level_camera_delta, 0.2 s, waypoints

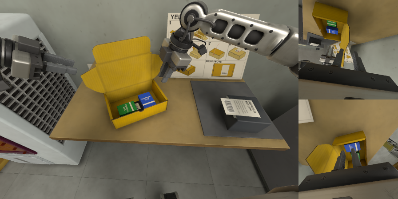R 53 301 367, -30 96 1, 34 12 -93, 20. L -243 223 320, 64 61 47, -51 -12 85, 30. Base. Head -6 50. Camera 441, 0 77 64, 100 0 0

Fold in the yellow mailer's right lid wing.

R525492518500503516500 L527502509500504494500 B500500500 E500500
